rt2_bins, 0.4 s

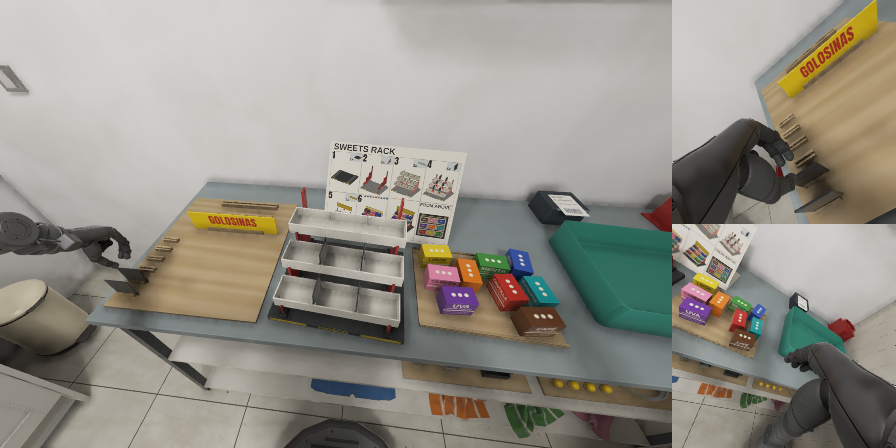R 166 -477 292, 0 0 -100, 95 -30 0, 96, tips 15 -12 123, 21 106 124, 4 106 125, -13 107 122, -28 104 102. L 437 615 106, 0 0 -100, -100 4 0, 15, tips 15 -32 124, 24 -62 125, 6 -62 125, -10 -40 66, -21 -39 60. Base. Camera 84 9 611, 73 7 -68, 9 -100 0

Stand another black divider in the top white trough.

0 128 128 128 128 128 128 0 128 128 128 128 128 128 128 128 128 128 128 128 128 128 128 128 132 124 129 128 132 216 128 128 128 128 128 128 128 128 128 128 128 128 128 128 128 128 128 128
